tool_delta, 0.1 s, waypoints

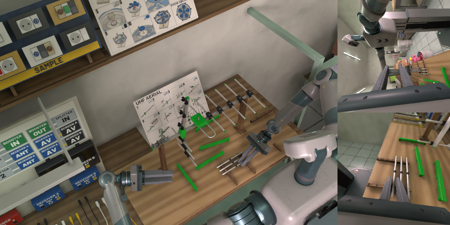R 289 1636 993, -60 70 -37, -53 0 85, 16. L -79 1303 735, 98 14 11, -13 99 -8, 34. Base. Camera 1666, -5 77 64, 100 6 0

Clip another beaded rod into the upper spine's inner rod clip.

R500500500500500500484 L500501500500500500500 B500500500
